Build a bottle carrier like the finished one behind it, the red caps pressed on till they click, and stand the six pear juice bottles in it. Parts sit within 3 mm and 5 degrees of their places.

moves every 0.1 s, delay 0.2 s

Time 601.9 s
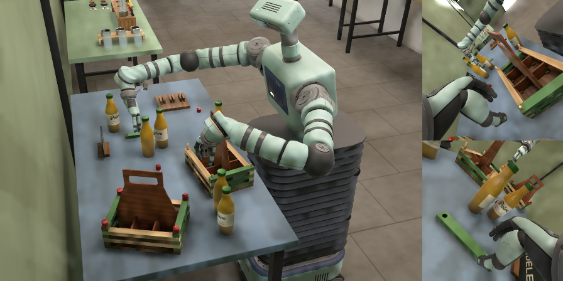C533 R422743651500600499527499404044t513512604i517568605m503567605e476697709 L494715552500600500553500415034t513484605i518438606m504437606e572684507

R502516501i500495500m500495500
R502516500500500500500t500504500i500495500m500495500
R501512501t500503500i500495500m500495500
R501508501t500503500i500495500m500495500
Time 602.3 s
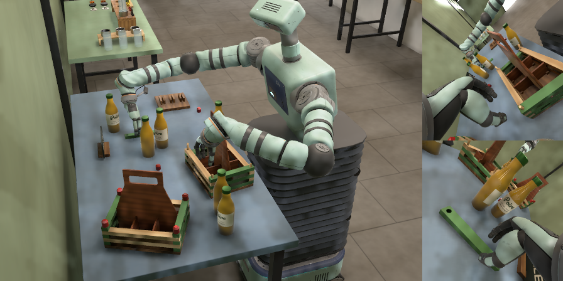C533 R422749651500600500528500404033t513517604i517563605m503562605e476699708 L494715552500600500553500415034t513484605i518438606m504437606e572684507

Rt500503500i500495500m500495500
R502500501t500503500i500495500m500495500
Rt500504500i500495500m500495500
Ri500494500m500495500
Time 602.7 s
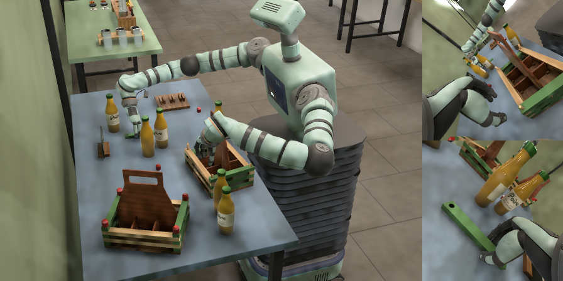C533 R422753651500600500528500404023t513520604i517556605m504555605e477701707 L494715552500600500553500415034t513484605i518438606m504437606e572684507

Rt499504500i500494500m500495500
Rt499500500i500499500m500499500
Rt500507498i500496498m500499499
Rt501513496i500493497m500497498
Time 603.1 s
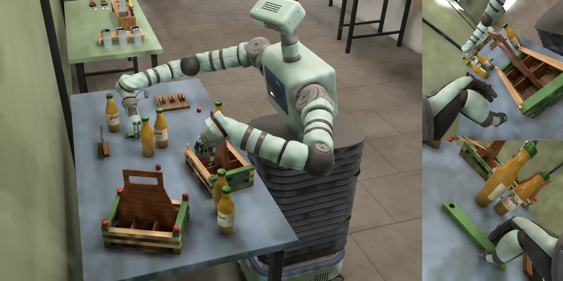C533 R422753652500600500528500404017t513522605i517552606m503551606e477701707 L494715552500600500553500415034t513484605i518438606m504437606e572684507

Rt502517495i500490496m500495498
Rm500495498
Ri499489497m500494498
hold
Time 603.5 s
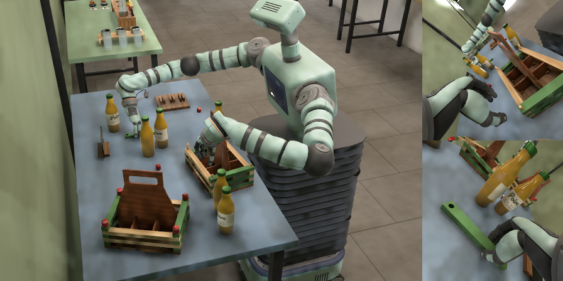C533 R422753652500600500528500404015t513524604i518551605m503552605e477701707 L494715552500600500553500415034t513484605i518438606m504437606e571684507

hold
Ri500490496
Ri500491497
Rt502516495
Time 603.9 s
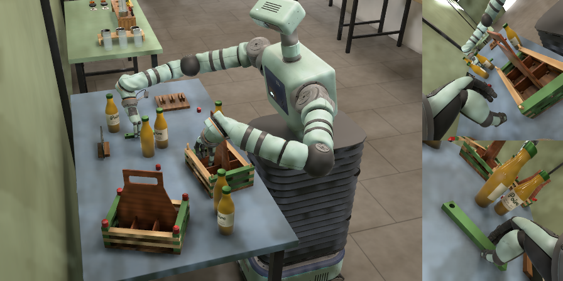C533 R422753652500600500528500404015t513523604i517551606m503551605e477701707 L494715552500600500553500415034t513484605i518438606m504437606e572684507

hold
hold
hold
hold
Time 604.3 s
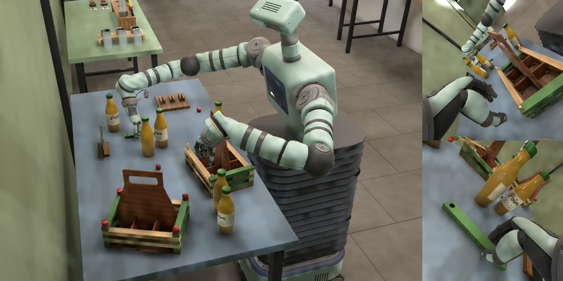C533 R422753652500600500528500404015t513524604i518551606m503551605e477701707 L494715552500600500553500415034t513484605i518438606m504437606e572684507

R501489500e498492499
R501478500
R503468501500499500500
R504459500500498500500
